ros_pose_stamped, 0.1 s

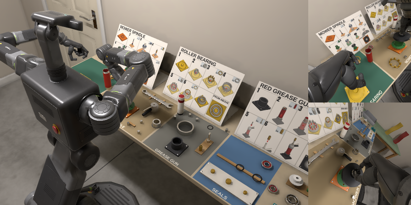R 372 83 154, 0 -1 -100, 4 -100 1, 6, tips 16 33 124, 16 62 126, 7 45 63, -10 42 56, -22 41 51. L 347 434 201, -11 -32 -94, -94 34 -1, 18, tips 17 -24 106, 17 -70 107, 6 -43 74, -10 -41 66, -21 -39 60. Base. Camera -384 -811 1054, 56 51 -65, 67 -74 0
right_pose: {position: {x: 0.3720, y: 0.0835, z: 0.1539}, orientation: {x: 1.000, y: 0.018, z: 0.001, w: 0.003}}
right_gripper: {position: 0.0058}
right_thumb: {thumb_x: 0.0155, thumb_y: 0.0327, thumb_z: 0.1241}
right_index: {index_x: 0.0158, index_y: 0.0618, index_z: 0.1257}
right_middle: {middle_x: 0.0067, middle_y: 0.0452, middle_z: 0.0630}
right_ring: {ring_x: -0.0104, ring_y: 0.0422, ring_z: 0.0563}
right_little: {little_x: -0.0217, little_y: 0.0413, little_z: 0.0510}
left_pose: {position: {x: 0.3469, y: 0.4342, z: 0.2011}, orientation: {x: 0.567, y: -0.805, z: 0.103, w: 0.140}}
left_gripper: {position: 0.0176}
left_thumb: {thumb_x: 0.0165, thumb_y: -0.0240, thumb_z: 0.1060}
left_index: {index_x: 0.0171, index_y: -0.0700, index_z: 0.1074}
left_middle: {middle_x: 0.0063, middle_y: -0.0433, middle_z: 0.0742}
left_ring: {ring_x: -0.0099, ring_y: -0.0405, ring_z: 0.0663}
left_little: {little_x: -0.0209, little_y: -0.0393, little_z: 0.0597}
base: {forward: 0.0000, left: 0.0000, turn_left: 0.000}

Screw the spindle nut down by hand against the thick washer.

right_pose: {position: {x: 0.3724, y: 0.0830, z: 0.1539}, orientation: {x: 0.986, y: -0.164, z: 0.000, w: 0.004}}
right_gripper: {position: 0.0000}
right_thumb: {thumb_x: 0.0175, thumb_y: 0.0436, thumb_z: 0.1210}
right_index: {index_x: 0.0172, index_y: 0.0511, index_z: 0.1226}
right_middle: {middle_x: 0.0067, middle_y: 0.0452, middle_z: 0.0629}
right_ring: {ring_x: -0.0107, ring_y: 0.0425, ring_z: 0.0560}
right_little: {little_x: -0.0210, little_y: 0.0404, little_z: 0.0516}
left_pose: {position: {x: 0.3467, y: 0.4340, z: 0.2006}, orientation: {x: 0.567, y: -0.805, z: 0.103, w: 0.140}}
left_gripper: {position: 0.0173}
left_thumb: {thumb_x: 0.0166, thumb_y: -0.0247, thumb_z: 0.1060}
left_index: {index_x: 0.0168, index_y: -0.0699, index_z: 0.1072}
left_middle: {middle_x: 0.0063, middle_y: -0.0433, middle_z: 0.0736}
left_ring: {ring_x: -0.0099, ring_y: -0.0405, ring_z: 0.0658}
left_little: {little_x: -0.0214, little_y: -0.0391, little_z: 0.0589}
base: {forward: -0.0002, left: 0.0000, turn_left: 0.000}
